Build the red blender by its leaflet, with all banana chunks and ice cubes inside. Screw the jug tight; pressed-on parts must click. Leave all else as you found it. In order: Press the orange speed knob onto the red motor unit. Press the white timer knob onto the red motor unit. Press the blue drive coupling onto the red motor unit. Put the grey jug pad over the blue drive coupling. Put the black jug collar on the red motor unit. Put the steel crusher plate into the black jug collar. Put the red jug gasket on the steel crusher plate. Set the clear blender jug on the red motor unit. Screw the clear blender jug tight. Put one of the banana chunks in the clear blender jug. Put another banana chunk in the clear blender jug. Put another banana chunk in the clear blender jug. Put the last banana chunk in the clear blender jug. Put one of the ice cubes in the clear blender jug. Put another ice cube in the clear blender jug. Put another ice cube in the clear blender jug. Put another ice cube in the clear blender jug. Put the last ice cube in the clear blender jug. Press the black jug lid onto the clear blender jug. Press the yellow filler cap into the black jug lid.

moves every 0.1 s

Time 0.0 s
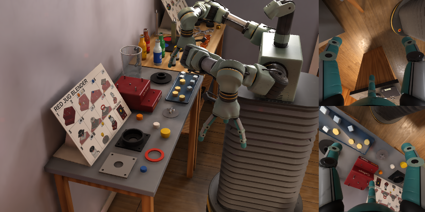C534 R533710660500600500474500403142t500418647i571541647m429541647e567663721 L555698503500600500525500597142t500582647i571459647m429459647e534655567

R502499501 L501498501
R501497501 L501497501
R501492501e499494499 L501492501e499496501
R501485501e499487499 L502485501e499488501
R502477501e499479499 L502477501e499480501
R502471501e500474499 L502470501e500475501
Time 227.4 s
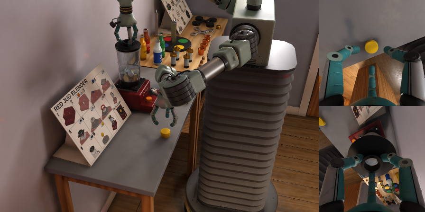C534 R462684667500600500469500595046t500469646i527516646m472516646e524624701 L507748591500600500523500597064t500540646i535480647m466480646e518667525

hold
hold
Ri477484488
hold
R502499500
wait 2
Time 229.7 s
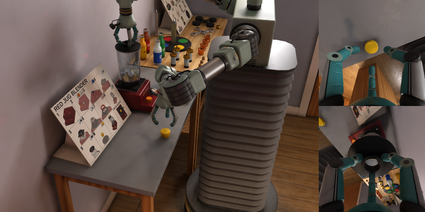C534 R462686666501600500469500595051t500467646i529517645m471518646e524625700 L507748591500600500523500597064t500540646i535480647m466480646e518667526

R503500501t500494501i506503501m496502501
Rt500492501i507504501m495503501
Rt500492501i507504502m494503501
R502498501t500492501i508505502m492503501 L501500501
R502487501t500484500i516509501m485508500 L501509500
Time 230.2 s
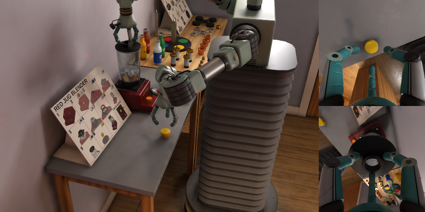C534 R462686666501600500469500595065t500458647i534520646m465520646e524625701 L507748591500600500523500597064t500540646i535480647m466480646e518667525

R504474503t500481499i525514499m479511499 L501520500
R516466512t500487500i516510499m487508500 L501529499
R531466522t500495500i505503499m495503500 L502531499
R544475532i497498500 L502527500
R551484537 L502521501t500497501i496503500m503502501
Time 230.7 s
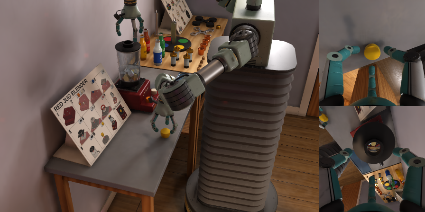C534 R469675671500600500469500595103t500441647i553530646m449529647e529616710 L507759590501600500523500597064t500540646i535480647m466480646e518673527

R553493539 L502512501t500489501i489507500m510506501
R553498539499500500500 L501506501t500489500m510506500
R552503538i499500500 L501501500t500487500i489506500m511506500
R552507537 Lt500496499i495503498m505503498
R551511537 Lt500489495i485508493m515508493
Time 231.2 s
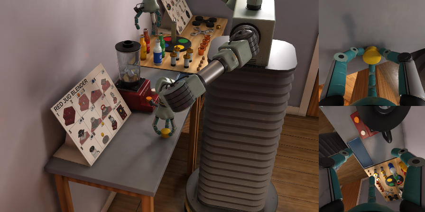C534 R491674688500600500469500595101t500442647i551529646m449529647e542611736 L507762591500600500523500597042t500529647i525486647m475486647e519675527

R549515536 Lt500479490i474515485m527515485
R544521533500500500500 Lt500473487i468518480m532518480
R537525527 Lt500475488
R526527519
R515524510 Lm531519481
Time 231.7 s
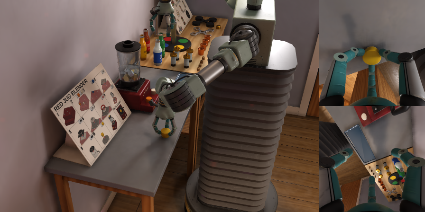C534 R508683700499600500469500595101t500442647i551529646m449529647e554616754 L507762591500600500523500597039t500527646i524486646m476486646e519675527

R507517504
hold
hold
hold
hold
hold
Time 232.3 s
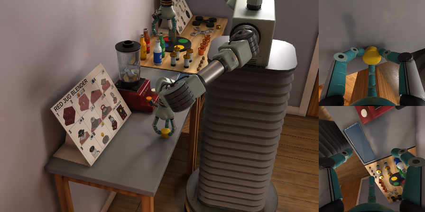C534 R509688701500600500469500595101t500442647i551529646m449529647e554619755 L507762591500600500523500597039t500527646i524486646m476486646e519675527

hold
R500499500
hold
hold
R501499500
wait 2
L501484501
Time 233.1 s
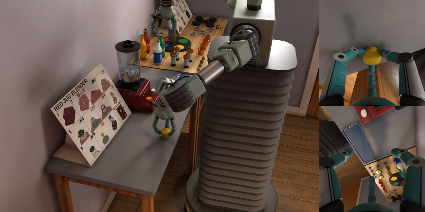C534 R509688701500600500469500595101t500442647i551529646m449529647e554619755 L507762591500600500523500597039t500527646i524486646m476486646e519675527

L500468502
L498450505
L497441508
L494436513
L491436518
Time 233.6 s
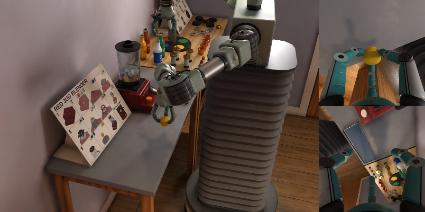C534 R509688701500600500469500595101t500442647i551529646m449529647e554619755 L506744593500600500523500597039t500527646i524486646m476486646e517666526

L488438523
L486439526
L484440529
L483442531i469517481m531520480
L482444533
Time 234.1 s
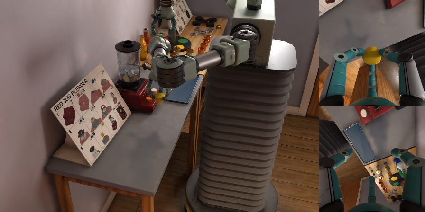C534 R509688701500600500469500595101t500442647i551529646m449529647e554619755 L499718603500600500523500597039t500527646i523486646m476486646e510653534

L482446535
L481447537
L480449539
L478450540
L478451541
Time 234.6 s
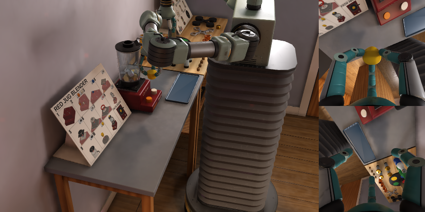C534 R509688701500600500469500595101t500442647i551529646m449529647e554619755 L490697619501600500523500597039t500527646i523486646m476486646e502640550

L477452541
L477454543
L476456544
L475457545
L474459546
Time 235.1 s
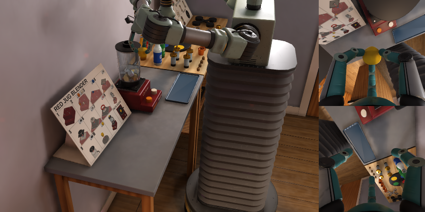C534 R509688702500600500469500595101t500442647i551529646m449529647e554619755 L480678637501600500523500597039t500527646i523486646m476486646e499626570

L474461546
L473464548
L473468549
L472476549
L474486546
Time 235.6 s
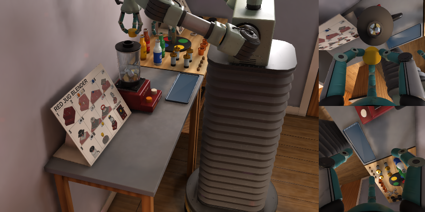C534 R509688702500600500469500595101t500442647i551529646m449529647e554619755 L468663658501600499523500597039t500527646i523486646m476486646e502616598

L481502533
L489515519
L496520506
L499516500
L501508497501500501500
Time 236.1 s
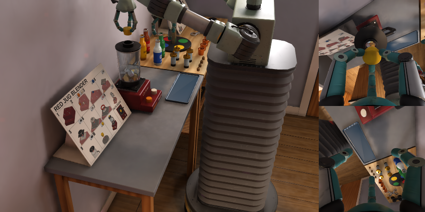C534 R509688702500600500469500595101t500442647i551529646m449529647e554619755 L462668668501600499523500597039t500527646i523486646m476486646e503620611

hold
hold
hold
hold
hold
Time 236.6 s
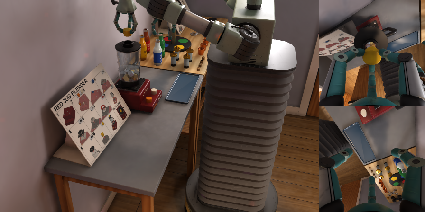C534 R509688702500600500469500595101t500442647i551529646m449529647e554619755 L462669668500600500524500597039t500527646i523486646m476486646e503620610

hold
L502500497
L502500495
hold
hold
